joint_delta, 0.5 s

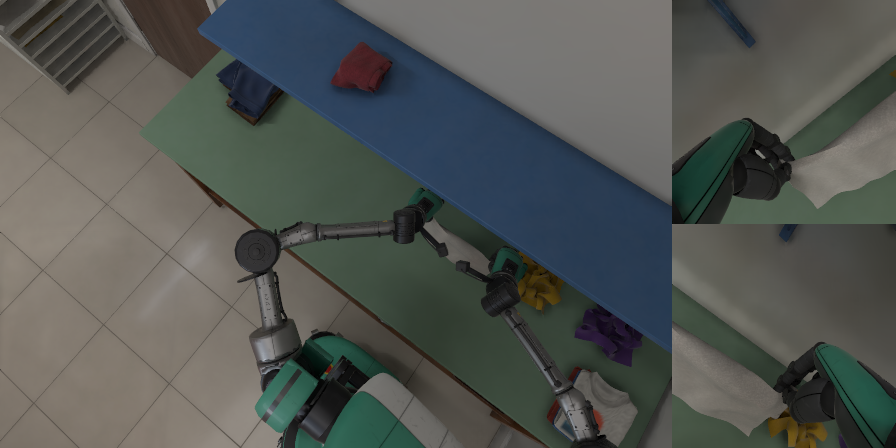R joints 136 25 -116 98 73 -61 80, 616 -29 188, 13 0 -99, 99 1 13, 0, tips 9 54 118, 21 51 124, 4 64 125, -13 53 122, -28 55 109. L joints 132 53 -113 104 72 -56 55, 623 188 187, 13 -1 -99, -99 8 -13, 0, tips 16 -50 120, 23 -60 126, 4 -60 123, -12 -56 121, -28 -87 110. Torso joints 165. Base. Camera 218 193 1219, 21 17 -96, 61 -80 0

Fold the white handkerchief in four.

R525532466557467451598500t511523486i499482490m500489495r500501500l500500500 L448419526410538572408500t504475484i497526488m501504498r500500500l500500500 B500500500
